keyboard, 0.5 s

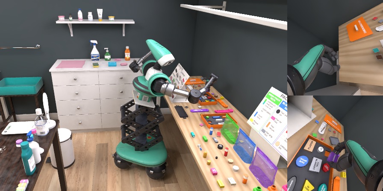R 643 851 2028, 8 98 15, 1 -16 99, 31, tips 15 24 124, 23 70 125, 6 70 125, -10 43 56, -22 42 51. L 255 748 2535, 1 100 0, -87 1 -50, 22, tips 15 -29 125, 24 -65 126, 7 -66 125, -10 -40 66, -21 -39 59. Base. Camera 953, 1 42 91, 100 -2 0

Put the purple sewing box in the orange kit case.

R> d6 f27 w49 q9 l3 x15
